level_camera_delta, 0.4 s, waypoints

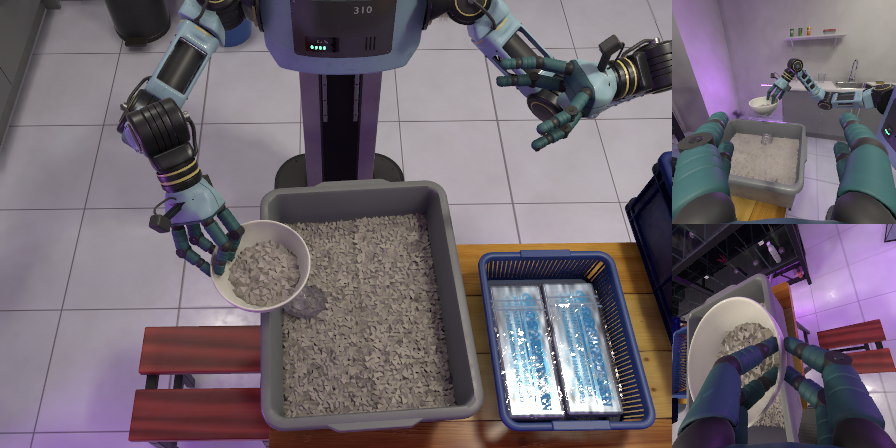R -182 830 410, 29 79 -54, -91 40 11, 0, tips 18 -10 130, 19 6 130, -19 4 129, -19 -9 129. L 281 696 607, -96 7 -26, -25 3 97, 112, tips 19 66 131, 19 -66 131, -19 -66 131, -19 66 131. Camera 1921, 0 87 50, 100 0 0

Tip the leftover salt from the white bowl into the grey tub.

R608503493493487515500t500528482i500464471m500468475r500532477 L501500501500500500500
